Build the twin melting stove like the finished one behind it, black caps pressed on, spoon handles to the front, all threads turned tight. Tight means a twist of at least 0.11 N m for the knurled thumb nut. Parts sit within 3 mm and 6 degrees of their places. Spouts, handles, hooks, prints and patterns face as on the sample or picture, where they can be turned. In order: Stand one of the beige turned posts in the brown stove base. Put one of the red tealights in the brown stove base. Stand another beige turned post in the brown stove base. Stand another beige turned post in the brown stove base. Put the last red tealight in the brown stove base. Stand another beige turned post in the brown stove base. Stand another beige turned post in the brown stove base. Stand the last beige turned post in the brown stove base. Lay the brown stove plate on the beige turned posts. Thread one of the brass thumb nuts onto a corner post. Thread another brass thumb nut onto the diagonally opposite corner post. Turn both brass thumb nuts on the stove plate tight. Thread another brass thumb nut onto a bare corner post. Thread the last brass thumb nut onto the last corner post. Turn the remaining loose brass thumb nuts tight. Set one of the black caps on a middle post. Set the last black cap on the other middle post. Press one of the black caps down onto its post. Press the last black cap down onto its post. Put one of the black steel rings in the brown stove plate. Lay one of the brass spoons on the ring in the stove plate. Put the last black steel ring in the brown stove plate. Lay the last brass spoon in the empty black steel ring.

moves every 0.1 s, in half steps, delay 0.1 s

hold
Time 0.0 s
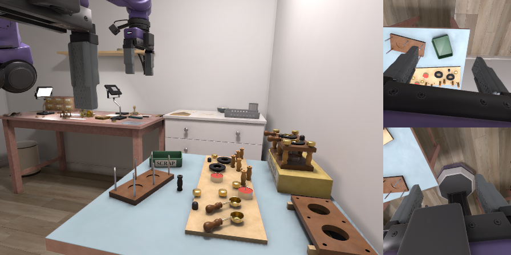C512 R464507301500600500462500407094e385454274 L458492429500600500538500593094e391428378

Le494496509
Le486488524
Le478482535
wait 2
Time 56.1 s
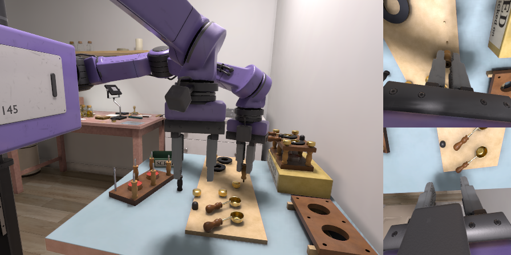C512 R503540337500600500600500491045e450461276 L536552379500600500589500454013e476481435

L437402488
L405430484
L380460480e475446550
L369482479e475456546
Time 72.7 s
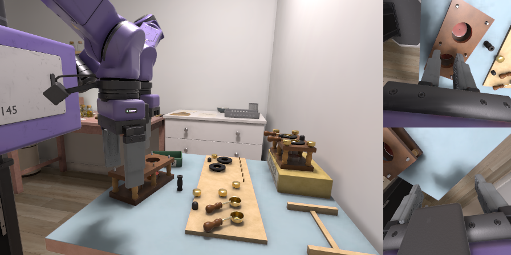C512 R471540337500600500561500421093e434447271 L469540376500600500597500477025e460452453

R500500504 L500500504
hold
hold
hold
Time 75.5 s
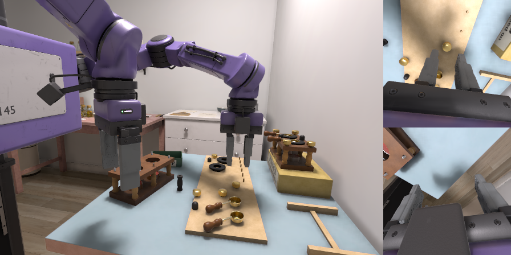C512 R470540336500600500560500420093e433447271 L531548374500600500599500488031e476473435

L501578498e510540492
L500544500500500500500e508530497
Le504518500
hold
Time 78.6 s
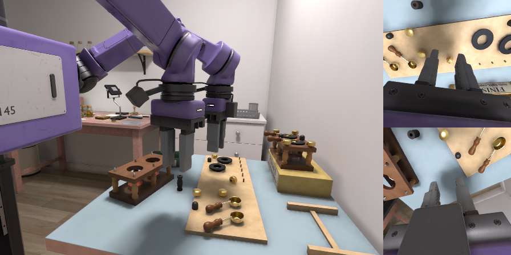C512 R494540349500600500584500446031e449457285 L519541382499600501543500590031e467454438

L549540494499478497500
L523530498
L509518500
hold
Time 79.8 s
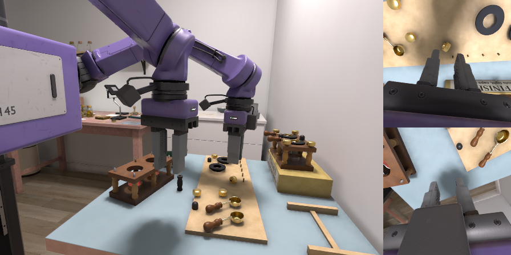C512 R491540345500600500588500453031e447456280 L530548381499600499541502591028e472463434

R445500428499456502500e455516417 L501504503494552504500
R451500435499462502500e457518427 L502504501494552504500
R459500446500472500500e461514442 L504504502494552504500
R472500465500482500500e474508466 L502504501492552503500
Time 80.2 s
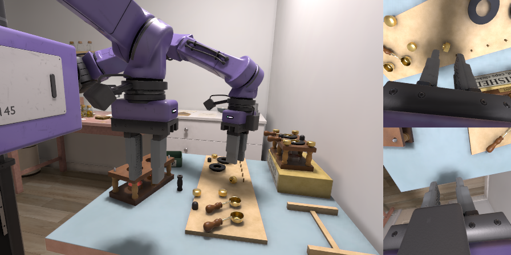C512 R482539333500600500597500476031e440458267 L530549381495600496567506574028e473466436

Re486504483 L502504501492552503500
L501504503490552502500
L501504503490552502500
L501506503490552502500
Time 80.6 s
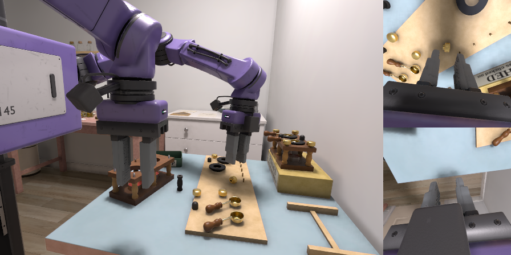C512 R479539329500600500598500482031e436459262 L531549381492599493585510551028e474470438

L500504500491550500500
L500504500491550500500e509528509
L500504500491550500500
L500504500488552501500
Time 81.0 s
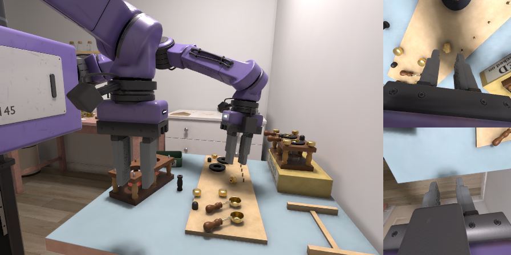C512 R479539329500600500598500482031e436459262 L531550381489599491596513525028e475473440

L502504501489552499500
L500504500489550499500
L501504498487550499500
L498506499487550499500
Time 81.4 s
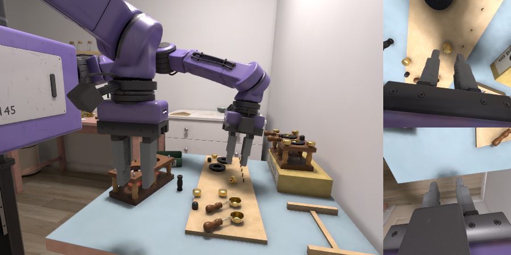C512 R479540329500600500598500482031e436459262 L531551381487598489599513499028e476477441

L500506500487550499500
L500506500487550499500
L500504500487550499500
L498504499486550498500e504526506
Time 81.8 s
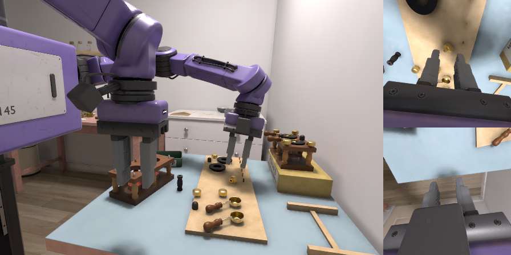C512 R479539329500600500598500482031e436459262 L531552381483598486594512468028e477480442

L498504499486550498500
L500506500486550498500
L500506500486550498500
L498506499484550497500
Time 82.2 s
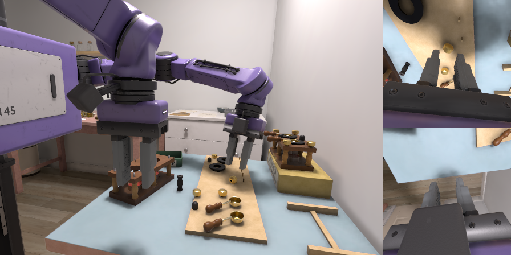C512 R479540329500600500598500482031e436459262 L531552381480597484582507443028e477484442

L498508499485548495500
L498506499488534497500
hold
hold
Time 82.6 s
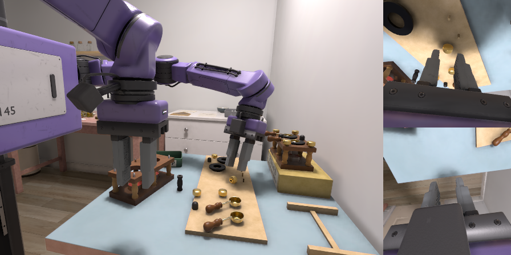C512 R479539329500600500598500482031e436459262 L531553381478596481566501425028e477487443

hold
hold
L500518500
L500536500500498500500
L500546500
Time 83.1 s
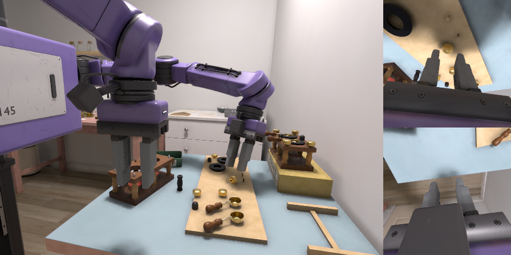C512 R479539329500600500598500482031e436459262 L530554381477596481565500424028e478488442

L500542500
L500532500
L500522500
L500512500
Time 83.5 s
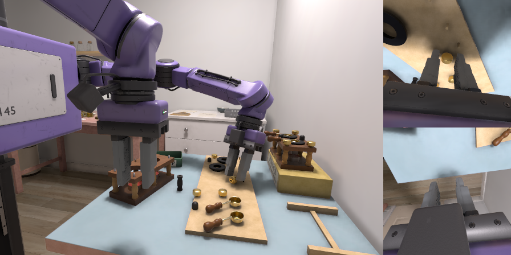C512 R479540329500600500598500482031e436459262 L530561381477596481565500424028e478491442

hold
hold
L500500500500498500481
hold
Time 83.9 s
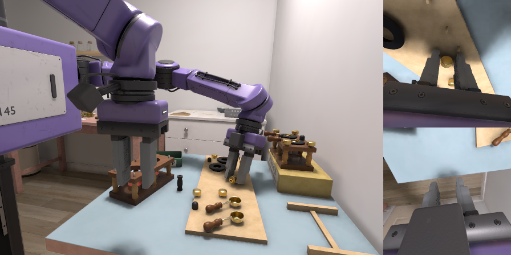C512 R479539329500600500598500482031e436459262 L530562381477596481565500424028e478491442

hold
hold
L500496500
L500484500e497500507
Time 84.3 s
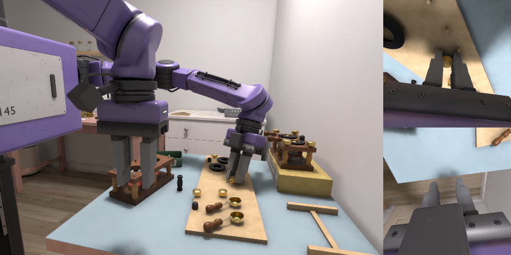C512 R479540329500600500598500482031e436459262 L531562381478596481566500425019e478491442

L500472500502500496500
L502468501510502487500
L504470502521502474500
L503476499529502465500
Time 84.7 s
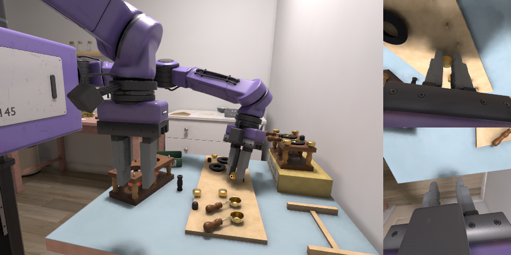C512 R479540329500600500598500482031e436460262 L531559381481597483566500425019e478490443

L503480497534500461500
L503486495534500461500
L503490493534500461500
L503492493534500461500e498462471
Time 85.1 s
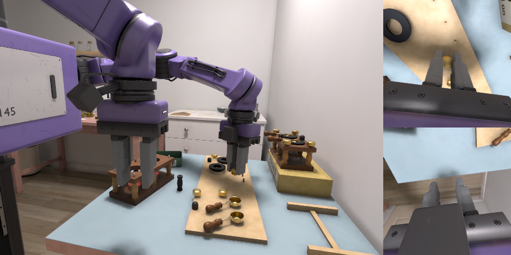C512 R479539329500600500598500482031e436459262 L531556381501600501565500424019e477482442

L503494493535500459500
L503494493535502459500
L502496492535502459500
L502498492536502461500
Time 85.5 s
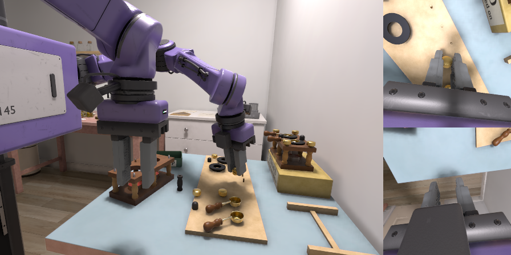C512 R479539329500600500598500482031e436459262 L532555380521596517565499424019e476476437

L501500494536500461500
L503502495534500461500e494486431
L503504495535500459500
L503506497535500459500
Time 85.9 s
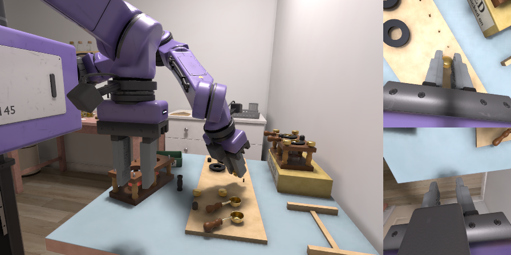C512 R479540329500600500598500482031e436459262 L532555378540585534565500424019e476472427

L504508500535500459500
L504510500534500461500
L504512502533502462500e490522427
L504508502524502472500
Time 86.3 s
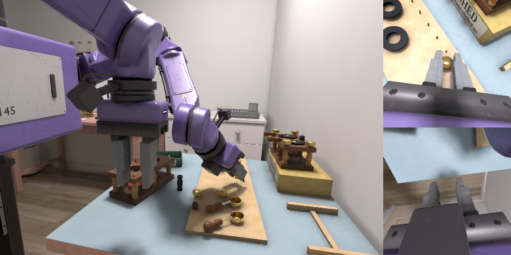C512 R479539329500600500598500482031e436459262 L533556378559563550565500424019e474472415

hold
L502500501505500494500
hold
hold
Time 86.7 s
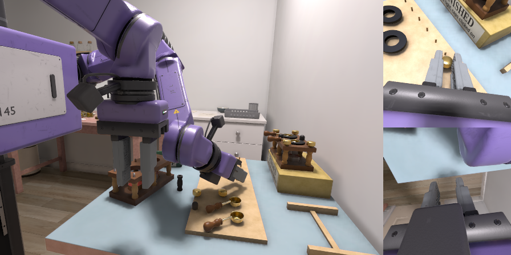C512 R479539329500600500598500482031e436459262 L533557378565553554564500423019e473474408

hold
L500508500
L499516502
L499520502
L499518502500500500513
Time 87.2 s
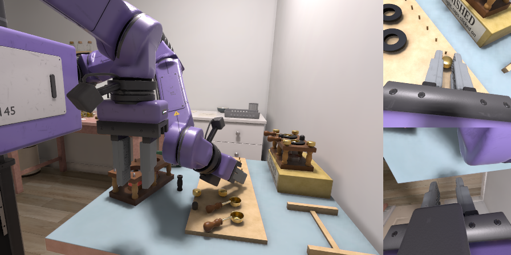C512 R479539329500600500598500482031e436459262 L533558378565553555564500423019e473475408

hold
hold
hold
L500498500497498501500
L498494499485494504500
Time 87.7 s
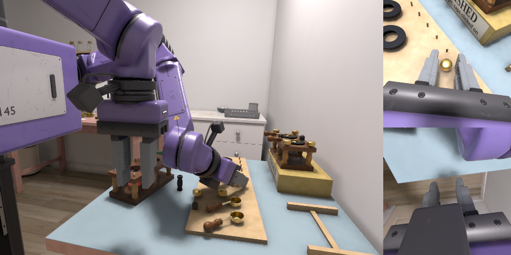C512 R479539329500600500598500482031e436459262 L533560378565553555564500423032e473476407

L499488497472488509500
L496484498459482512500e509476553
L496482498456480515500e510480560
L496484498456476515500e509486561
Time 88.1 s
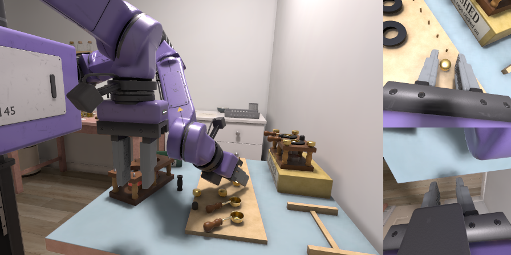C512 R479540329500600500598500482031e436459262 L533559378562559552567495426032e474474411

L499484497455476517500
L499484497457474517500
L499484497457474517500
L496484498458472518500
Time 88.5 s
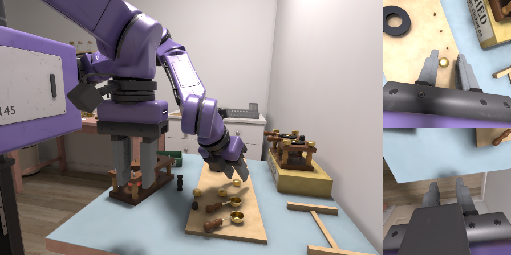C512 R479540329500600500598500482031e436459262 L533556378548577541578483440032e475472421

L496486498460470519500
L497484497461470522500
L499486497463470523500
L499484497465470523500
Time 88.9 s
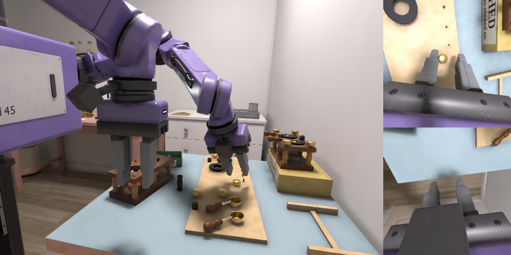C512 R479539329500600500598500482031e436459262 L532554378536588531587480455032e475471428

L498484499467468524500e503516537
L496480498468468527500
L498480499468466527500
L498478499469466528500
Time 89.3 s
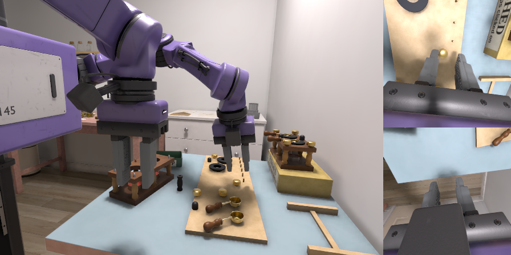C512 R479540329500600500598500482031e436459262 L532552377518597516596486476032e476473434

L500478500472468527500
L500482500479476521500
hold
L498496499496496505500
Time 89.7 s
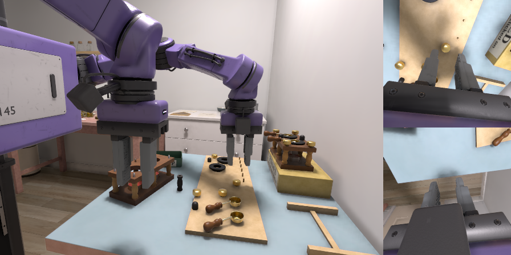C512 R479539329500600500598500482031e436459262 L532548377502600502600498495032e476474437

hold
hold
L500500500
L500524500
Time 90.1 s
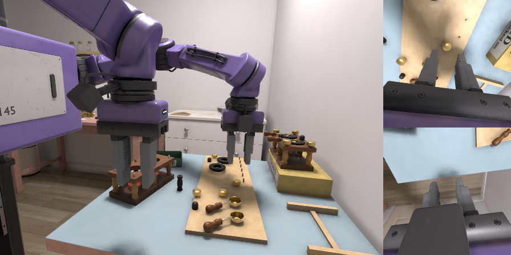C512 R479539329500600500598500482031e436459262 L532548377500600500600500497032e476475437

L498564499
L497590501e511544494
L498586499e511546494
L500560500
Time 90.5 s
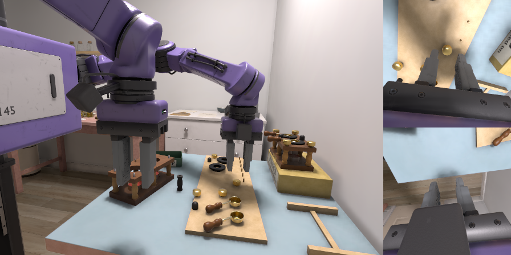C512 R479539329500600500598500482031e436459262 L531555377500600500600500496032e477478437

hold
L498512499
hold
L500500500500500500478
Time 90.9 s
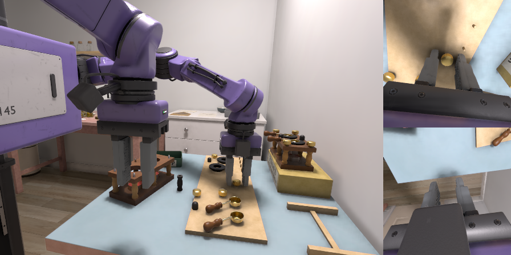C512 R479539329500600500598500482031e436459262 L531562377500600500600500496032e478482436

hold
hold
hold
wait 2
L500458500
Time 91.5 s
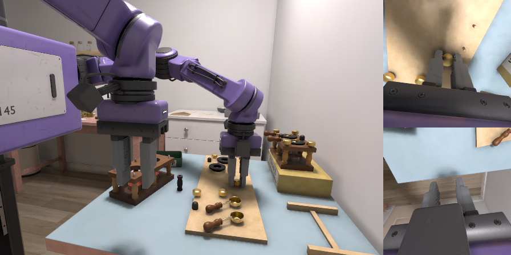C512 R479540329500600500598500482031e436459262 L531562377500600500600500496019e478482436

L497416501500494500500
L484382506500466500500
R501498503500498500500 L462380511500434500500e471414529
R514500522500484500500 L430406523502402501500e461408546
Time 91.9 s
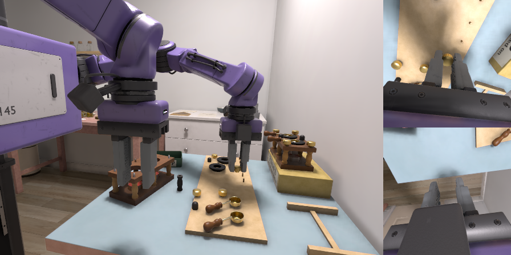C512 R479540329500600500598500482031e436459262 L531553377500600500600500500019e476476438

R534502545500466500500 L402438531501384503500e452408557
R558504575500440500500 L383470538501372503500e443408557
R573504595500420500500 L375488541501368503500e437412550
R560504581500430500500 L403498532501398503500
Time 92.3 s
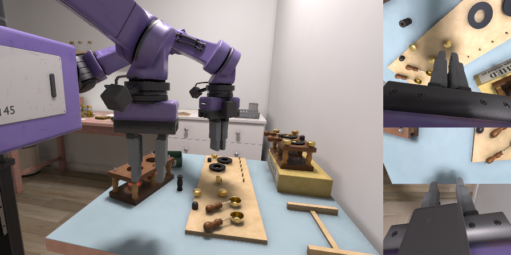C512 R485540336500600500600500501031e441460267 L516540382501600500579499561009e470462445

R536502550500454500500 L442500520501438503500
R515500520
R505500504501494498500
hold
